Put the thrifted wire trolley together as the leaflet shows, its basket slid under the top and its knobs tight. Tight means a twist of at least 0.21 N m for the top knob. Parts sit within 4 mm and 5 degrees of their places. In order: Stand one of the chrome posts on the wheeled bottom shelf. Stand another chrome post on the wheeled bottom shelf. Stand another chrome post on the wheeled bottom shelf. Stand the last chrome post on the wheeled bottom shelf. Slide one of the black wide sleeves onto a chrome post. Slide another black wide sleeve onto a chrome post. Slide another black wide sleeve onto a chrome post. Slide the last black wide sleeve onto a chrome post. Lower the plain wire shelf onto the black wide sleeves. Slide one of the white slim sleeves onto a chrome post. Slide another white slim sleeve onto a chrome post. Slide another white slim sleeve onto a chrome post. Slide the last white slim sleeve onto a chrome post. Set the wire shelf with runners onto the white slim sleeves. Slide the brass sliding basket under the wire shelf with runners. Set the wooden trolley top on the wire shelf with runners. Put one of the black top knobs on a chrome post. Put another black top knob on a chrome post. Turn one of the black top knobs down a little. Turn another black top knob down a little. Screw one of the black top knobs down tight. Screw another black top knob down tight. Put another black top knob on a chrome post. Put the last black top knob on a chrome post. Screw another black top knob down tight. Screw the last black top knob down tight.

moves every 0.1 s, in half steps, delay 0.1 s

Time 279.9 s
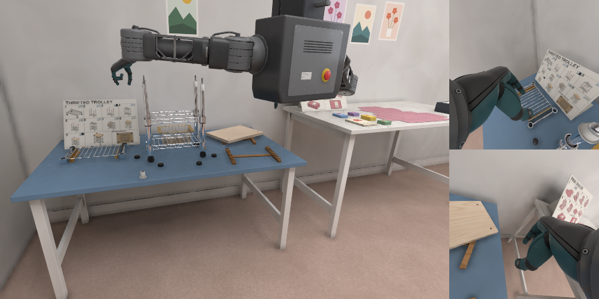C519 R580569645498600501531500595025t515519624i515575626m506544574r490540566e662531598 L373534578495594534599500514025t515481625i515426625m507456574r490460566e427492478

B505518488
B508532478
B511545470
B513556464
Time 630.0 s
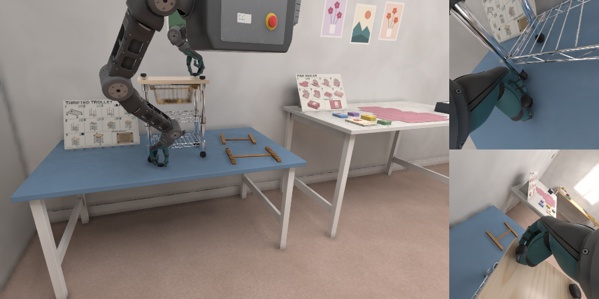C519 R457521625500600501592500539022t516528625i524565625m506565625r490543556e520455597 L421629548500600500588500453043t515482624i523425626m506424625r490460566e407522476

L498500501
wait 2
R498496501500498500500t500509498i499496499m500495498 Lt500495500i500506500m500505500
R498498501500494500500t500500501i499500500m500499500
R500498500500480500500t500498500i500502500m500502500 Lt500495500i500506500m500505500
R500498500500460500500t500496500i500504500m500504500e524478511 Lt500496500i500506500m500505500
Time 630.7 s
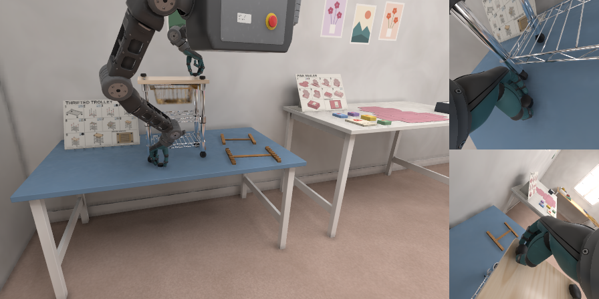C519 R457521625500600501591500540024t516527625i524566625m506566625r490543556e520455597 L421629548500600500588500453035t515479625i523429626m506428625r490460566e407522476

R500500500500428500500t500492499i501507500m500507500r500499502 Lt500496500i500506500m500505500
R500502500500398500500t499494499i500506500r500498506 L500498500t500496500i500506500m500505500
R503502501499382498500t499497499i500503500m500503500r500497507e585468527 Lt500495500i500506500m500505500
R501500502497380499500r500498506 Lt499500500i500501500m500505500
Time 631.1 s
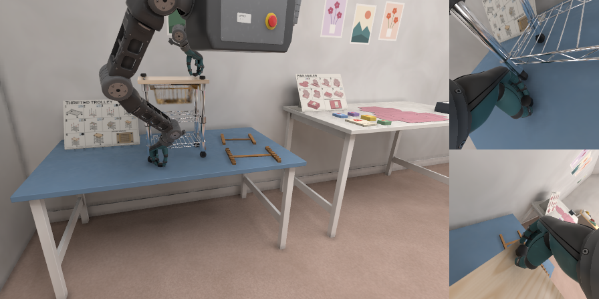C519 R457521625500600501564499577037t516520625i524572625m506573626r490542558e529450600 L421629548500600500588500453026t515475625i524435626m506434625r490460566e407522476

R500500500497380499500r500499504e602474519 L500494500t500495499i500504499m500502499
R500502500498380501500r500500503 L500486500t501487497i499506498m500503498r500500498
R500502500500380500500e607490508 L500468500t502480495i499509497m500506497r500500497
R501502502500382500500 L500452500t502480494i498509497e471482493
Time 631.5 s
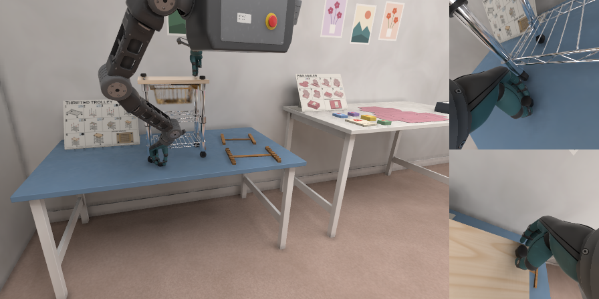C519 R457521625500600500486500599038t515520624i524573625m506573626r490540565e548445604 L421627548500600500588500453024t515475625i524437626m506435625r490460565e406521476

R500500500498394501500 L503438501500498500500i498511497m500509497r500500497e468478492
R500500500497410499500e548492497 L507434500500496500500r500500497e473480492
R501500502497420499500 L512434499500494500500e477482491
R499500503497426499500 L513434498500492500500r500499497e481484493
